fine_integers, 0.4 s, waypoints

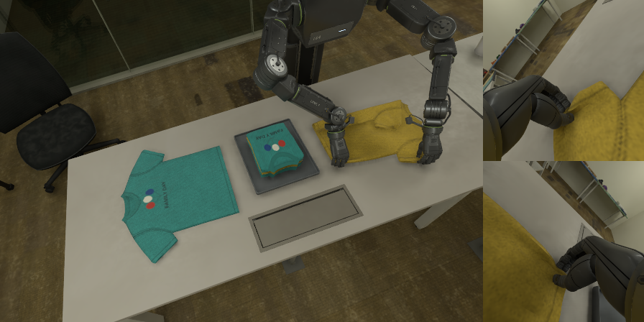R 574 -154 13, 1 0 -100, 100 -8 1, 11, tips 13 26 104, 18 49 106, 4 51 105, -10 46 103, -23 49 92. L 680 136 13, 0 0 -100, -94 34 0, 10, tips 12 -27 105, 18 -50 105, 3 -49 106, -11 -49 102, -23 -50 92. Base. Camera 1068 -637 997, -54 10 -83, 31 94 -10
57423,-15373,1331,23039,21273,38,1101,1292,2628,10410,1774,4853,10568,370,5125,10507,-1030,4569,10269,-2327,4870,9196,67995,13578,1347,-18058,25665,-31,1005,1245,-2717,10468,1769,-5041,10536,319,-4923,10560,-1060,-4862,10203,-2294,-4953,9177,0,0,0

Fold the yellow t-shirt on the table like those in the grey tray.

56941,-15385,1052,23039,21270,25,0,1266,3145,10395,1775,4121,10460,370,4305,10515,-1031,3873,10249,-2334,4119,9201,67568,13777,1057,-18057,25670,-32,0,1277,-3505,10469,1774,-4196,10561,312,-3963,10589,-1063,-4060,10211,-2335,-4147,9184,1,1,0
